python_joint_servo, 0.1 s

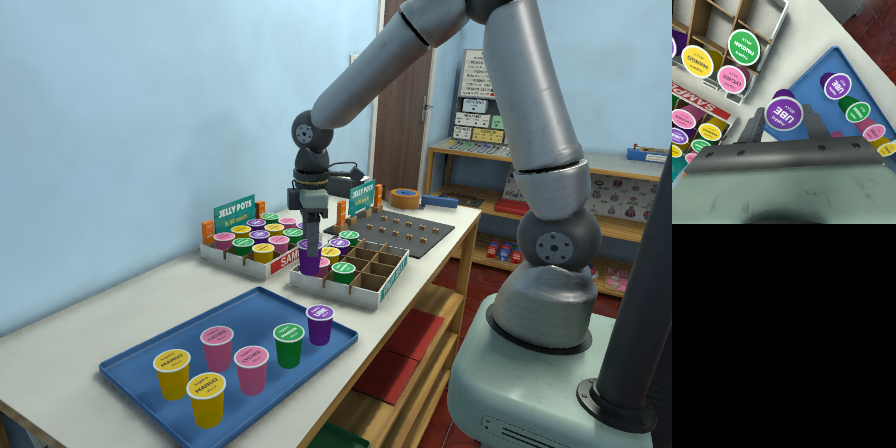R joints 2 18 8 118 -3 45 -33, 468 40 916, 0 0 -100, -66 75 0, 53. Torso joints 468. Base. Camera 49 720 1262, 44 -83 -35, -87 -48 4
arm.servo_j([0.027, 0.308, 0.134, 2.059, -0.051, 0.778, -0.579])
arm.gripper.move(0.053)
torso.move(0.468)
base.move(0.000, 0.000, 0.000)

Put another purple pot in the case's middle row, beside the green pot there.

arm.servo_j([0.146, 0.281, 0.118, 2.079, -0.044, 0.787, -0.780])
arm.gripper.move(0.040)
